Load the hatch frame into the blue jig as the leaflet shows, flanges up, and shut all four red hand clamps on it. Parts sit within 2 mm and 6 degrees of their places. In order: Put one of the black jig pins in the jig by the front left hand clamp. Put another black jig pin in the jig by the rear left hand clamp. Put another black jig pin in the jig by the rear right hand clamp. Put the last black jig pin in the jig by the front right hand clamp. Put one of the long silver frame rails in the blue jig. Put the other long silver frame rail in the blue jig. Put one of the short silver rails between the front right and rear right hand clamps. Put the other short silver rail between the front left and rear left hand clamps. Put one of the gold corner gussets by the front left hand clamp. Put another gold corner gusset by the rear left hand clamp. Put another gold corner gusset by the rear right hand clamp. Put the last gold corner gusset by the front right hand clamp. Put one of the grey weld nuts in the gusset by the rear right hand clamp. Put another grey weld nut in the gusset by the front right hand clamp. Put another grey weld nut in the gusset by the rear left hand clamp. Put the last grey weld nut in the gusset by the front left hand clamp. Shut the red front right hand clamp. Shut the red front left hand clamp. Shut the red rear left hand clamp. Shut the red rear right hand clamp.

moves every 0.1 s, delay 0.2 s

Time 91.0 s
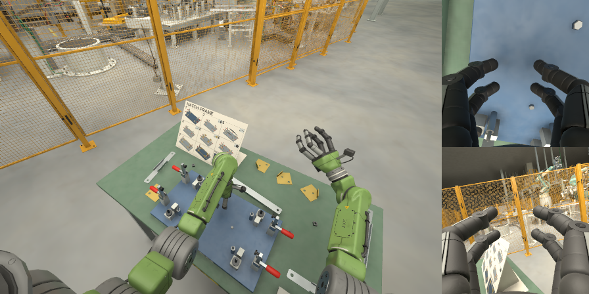C544 R581606378459464584585518549046t519469646i518531646m482531647r482469646e565619261 L504686355499600500469500405046t518531647i518469647m482469647r482531647e471627285

hold
hold
R497498499 L498499499
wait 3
B502500500
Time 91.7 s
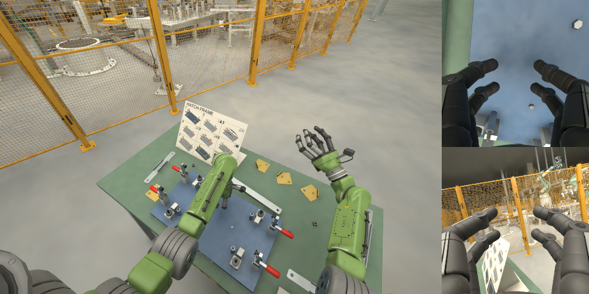C544 R581606378459464584585518549046t519469646i518531646m482531647r482469646e564619261 L503686355500600500469500405046t518531647i518469647m482469647r482531647e471627285

B510499500
L499500500 B522498500
B534497500
B542497500
B544497500
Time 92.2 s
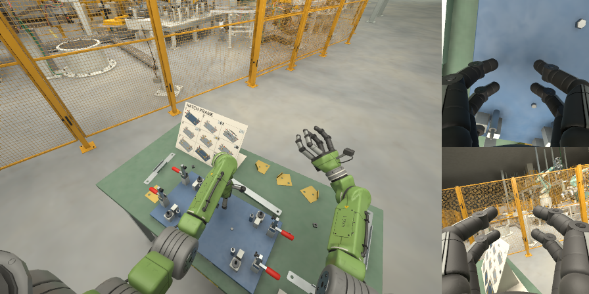C544 R581605378459463584585518549046t519469646i518531646m482531647r482469646e565619264 L504685356500600500469500405046t518531647i518469647m482469647r482531647e471627289

B540497500
B531497500
B518498500
hold
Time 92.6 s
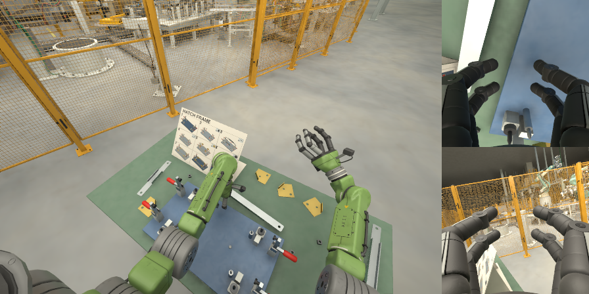C544 R581607378459464584585519549046t519469646i518531646m482531647r482469646e564619259 L503686354499600499469499405046t518531647i518469647m482469647r482531647e470626283

hold
hold
hold
hold
